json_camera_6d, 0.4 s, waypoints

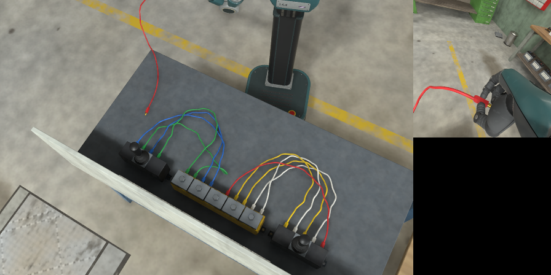R -205 -701 1974, -17 44 88, -28 -88 38, 1, tips 18 35 106, 19 57 108, 7 45 63, -10 43 56, -22 41 51. Base. Camera 1760, -9 -38 -92
{"arm": {"position": [-0.205, -0.701, 1.974], "rotation": [-0.944, 0.182, -0.274, -0.280, -0.881, 0.382], "gripper": 0.001, "thumb": [0.018, 0.035, 0.106], "index": [0.019, 0.057, 0.108], "middle": [0.007, 0.045, 0.063], "ring": [-0.010, 0.043, 0.056], "little": [-0.022, 0.041, 0.051]}, "base": [0.000, 0.000, 0.000]}

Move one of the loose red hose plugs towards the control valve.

{"arm": {"position": [-0.205, -0.701, 1.974], "rotation": [-0.944, 0.182, -0.274, -0.280, -0.881, 0.381], "gripper": 0.000, "thumb": [0.020, 0.056, 0.093], "index": [0.024, 0.035, 0.089], "middle": [0.007, 0.045, 0.063], "ring": [-0.010, 0.043, 0.056], "little": [-0.021, 0.041, 0.052]}, "base": [0.048, 0.071, 0.064]}
